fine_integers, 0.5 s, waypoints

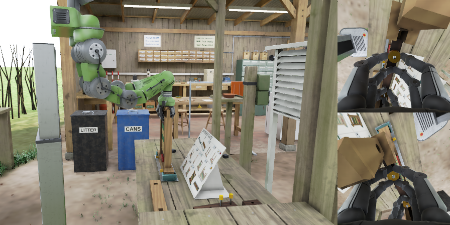R 539 -15 1028, 2 8 -100, -82 57 3, 0, tips 18 -9 146, 18 5 145, -18 9 146, -18 -9 146. L 572 93 1026, 0 0 -100, 100 -6 0, 22, tips 19 20 146, 18 -18 146, -18 -6 146, -18 4 146. Base. Camera -75 -1495 1364, 38 91 -18, 92 -39 1
53855,-1494,102846,-14217,27342,1006,0,1807,-899,14603,1842,548,14477,-1842,884,14628,-1842,-881,14557,57239,9273,102567,-22829,-21571,-45,2184,1873,1981,14610,1842,-1803,14590,-1842,-583,14563,-1842,447,14584,0,0,0

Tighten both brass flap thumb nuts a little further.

53860,-1502,102920,-14185,27306,991,22,1758,-649,14491,1842,223,14318,-1842,859,14609,-1842,-975,14569,57006,9320,102578,-24025,-20215,-20,561,1816,-30,13799,1842,1020,13282,-1842,2138,12954,-1842,-2259,12879,1,2,0
